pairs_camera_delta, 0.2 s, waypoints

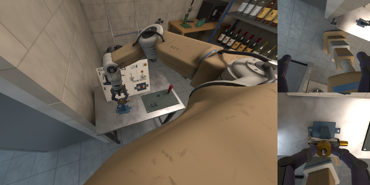R -126 53 664, 0 61 79, 96 -23 18, 22, tips 0 -19 145, 0 19 146. L -401 25 131, 0 58 81, 76 -52 38, 126, tips 0 75 146, 0 -74 147. Base. Head -40 54. Camera 736, 0 -58 -81

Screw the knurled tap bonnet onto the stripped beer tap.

R: position x=+1 y=+1 z=+2 rotation rx=-0.1 ry=+11.0 rz=+15.1 grip=-14 thumb thumb_x=+0 thumb_y=+25 thumb_z=-12 index index_x=+0 index_y=-35 index_z=-18 | L: position x=-1 y=+0 z=+0 | base forward=+0 left=+0 turn_left=+0.0 | head pan=+0.4 tilt=-0.1
